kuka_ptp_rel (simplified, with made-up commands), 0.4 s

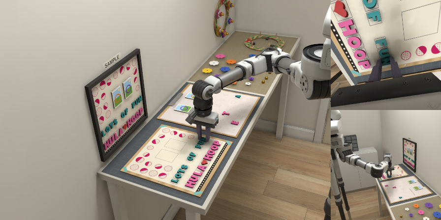R joints 56 78 -98 122 -105 90 -24, 637 43 14, 0 0 -100, 100 1 0, 24. Torso joints 653. Base. Camera 135 1134 929, 44 -72 -54, -87 -48 -7

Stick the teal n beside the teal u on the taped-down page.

PTP_REL {A1 -0.08, A2 -0.10, A3 -0.22, A4 -0.10, A5 -0.20, A6 -0.13, A7 0.02}
GRIP(38.6)
